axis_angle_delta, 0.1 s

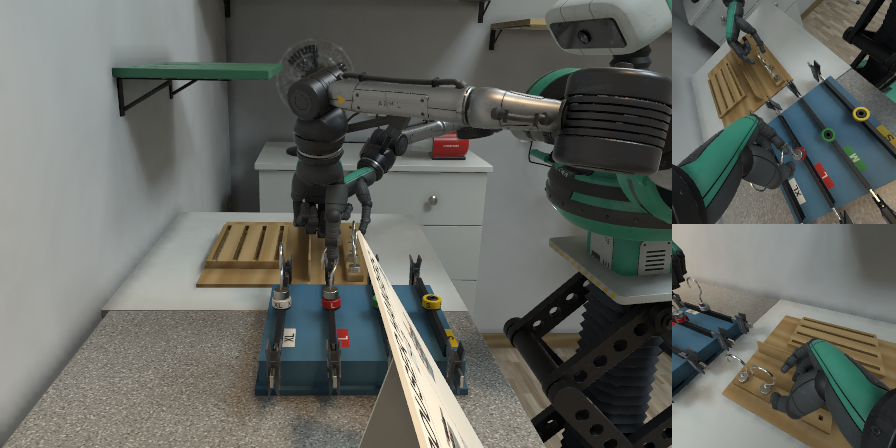R 476 -136 78, -7 57 -82, 99 12 0, 20, tips 15 23 124, 15 72 125, 6 43 74, -10 40 66, -21 39 59. L 524 190 148, -1 35 -94, 3 94 35, 4, tips 15 -33 124, 16 -61 125, 7 -44 69, -10 -41 61, -21 -40 55. Base. Camera 553 926 421, -4 -95 -30, -100 4 2

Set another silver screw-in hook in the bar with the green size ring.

right position: 0.0 0.0 -0.1; rotation: -0.23 0.40 -0.89 0.2; gripper: 2.0; thumb: 0.0 0.0 0.0; index: 0.0 0.0 0.0; middle: 0.0 0.0 0.0; little: 0.0 0.0 0.0
left position: 0.0 0.0 0.2; rotation: -0.03 0.00 -1.00 18.5; gripper: 0.5; thumb: 0.0 0.1 0.1; index: -0.1 -0.1 0.0; middle: 0.0 0.0 0.2; ring: 0.0 0.0 0.2; little: 0.0 0.0 0.2
base: 0.0 0.0 0.0
